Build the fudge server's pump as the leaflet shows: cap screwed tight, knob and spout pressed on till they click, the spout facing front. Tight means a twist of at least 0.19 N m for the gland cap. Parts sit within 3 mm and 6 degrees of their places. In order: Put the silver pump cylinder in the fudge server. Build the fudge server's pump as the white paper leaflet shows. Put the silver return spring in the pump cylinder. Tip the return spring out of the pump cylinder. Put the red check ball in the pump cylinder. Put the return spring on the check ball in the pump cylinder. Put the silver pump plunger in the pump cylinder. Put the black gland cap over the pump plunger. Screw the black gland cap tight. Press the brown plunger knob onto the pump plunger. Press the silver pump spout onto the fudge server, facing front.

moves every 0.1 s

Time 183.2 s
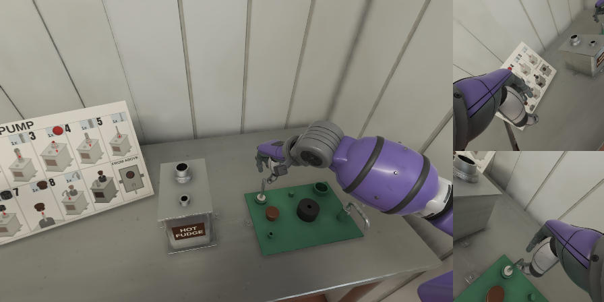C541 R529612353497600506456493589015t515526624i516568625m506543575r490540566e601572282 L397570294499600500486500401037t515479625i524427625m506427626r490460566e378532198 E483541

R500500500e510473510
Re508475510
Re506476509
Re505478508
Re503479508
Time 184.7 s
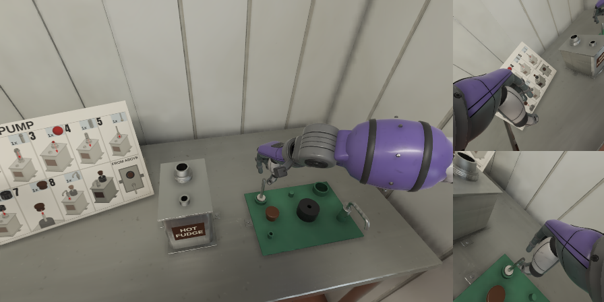C541 R529615353497600506456493589014t515526624i515568625m506543575r490540566e605549291 L397570294499600500487500401037t515479625i524427625m506427626r490460566e378532198 E483541

R500525500
R501521500t500504500i500496500
R500513500t500503500i501495500
R500505500t500503500
Rt500503500i501495500
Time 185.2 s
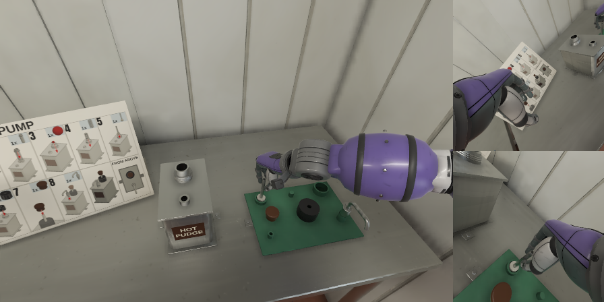C541 R529622353497600506456493589005t515532624i516561625m506543574r490540566e604553291 L397570294499600500487500401037t515479625i524427625m506427626r490460566e378532198 E483541

Rt500503500i500495500
Rt500503500
Rt500503500i500495500
Rt500504500
Rt500502500i501497499
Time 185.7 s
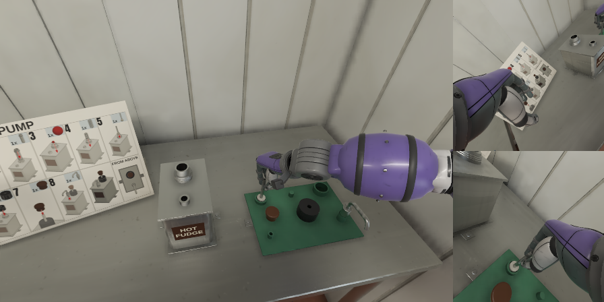C541 R529622353497600506456493589000t515535625i516557626m506543574r490540566e604553291 L397570294499600500487500401037t515479625i524427625m506427626r490460566e378532198 E483541

Rt500506498i501493497m500500497r500500498
R500500500t501507497i502491496r500500497
Rt500509497i501490497m500500497
R500499500m500500497r500500497
R500497500t501509498i501492498m500500497r500500497
